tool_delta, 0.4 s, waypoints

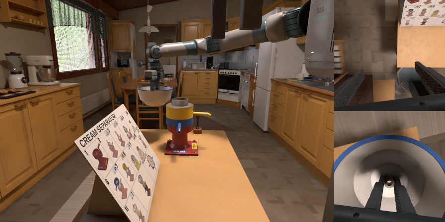R -66 228 1165, -1 100 1, 47 0 88, 24. L 99 -45 354, 0 100 0, -6 0 100, 128. Base. Camera 449, 0 24 97, 100 1 0

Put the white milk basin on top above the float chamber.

R378462395500499457489 L500500500500500500500 B500500500
